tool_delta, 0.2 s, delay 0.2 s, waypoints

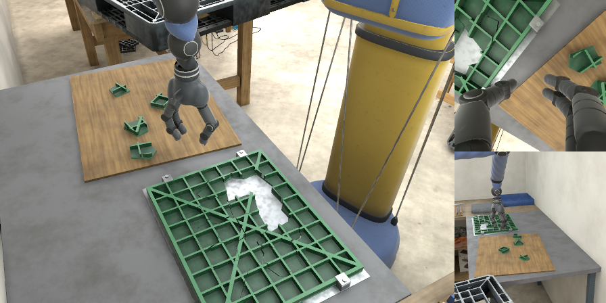R -97 667 848, 0 100 -1, -90 1 44, 50, tips 0 -37 177, 15 35 178, -15 36 178. Base. Camera 754, 0 65 76, 100 0 0

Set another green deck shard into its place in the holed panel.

R459593499499500560499t500500501i500500501m500500499 B500501500
